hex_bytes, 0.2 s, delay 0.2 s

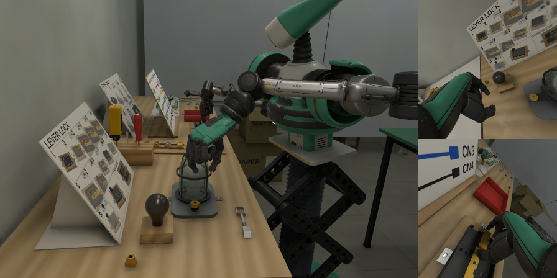R -13 445 1687, 5 100 -1, -10 1 100, 34, tips 16 13 125, 15 80 126, 6 44 74, -10 39 64, -21 39 58. L -1 301 709, 0 100 0, 94 0 35, 15, tips 15 -25 123, 15 -67 125, 6 -43 74, -10 -40 65, -21 -39 59. Base. Camera 488, 1 31 95, 100 -4 0

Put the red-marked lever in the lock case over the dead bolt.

81A7BB71B800800800A468008008008008008008008008008008008008008008007A17FF7447F17CC772CF9800800800800800800800800800800800800800800800800800800
